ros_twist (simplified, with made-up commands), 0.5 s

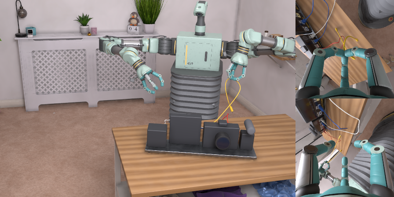R 412 -199 190, 25 70 -67, -93 -2 -37, 56, tips 0 -36 147, 31 18 146, -31 18 147. L 370 207 258, 16 -24 -96, -98 -17 -12, 0, tips 0 8 133, 6 -4 133, -7 -4 133. Base. Camera 2255 97 854, -92 -17 -36, -19 98 2

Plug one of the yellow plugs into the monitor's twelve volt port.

right_twist: {linear: {x: 0.000, y: -0.001, z: 0.000}, angular: {x: 0.00, y: 0.00, z: 0.00}}
right_gripper: {position: 0.056}
right_thumb: {thumb_x: 0.000, thumb_y: 0.000, thumb_z: 0.000}
right_index: {index_x: 0.000, index_y: 0.000, index_z: 0.000}
right_middle: {middle_x: 0.000, middle_y: 0.000, middle_z: 0.000}
left_twist: {linear: {x: 0.015, y: -0.063, z: 0.114}, angular: {x: -0.18, y: -0.06, z: 0.20}}
left_gripper: {position: 0.012}
left_thumb: {thumb_x: 0.000, thumb_y: 0.000, thumb_z: 0.000}
left_index: {index_x: 0.000, index_y: 0.000, index_z: 0.000}
left_middle: {middle_x: 0.000, middle_y: 0.000, middle_z: 0.000}
cmd_vel: {linear: {x: 0.000, y: 0.000}, angular: {z: 0.000}}
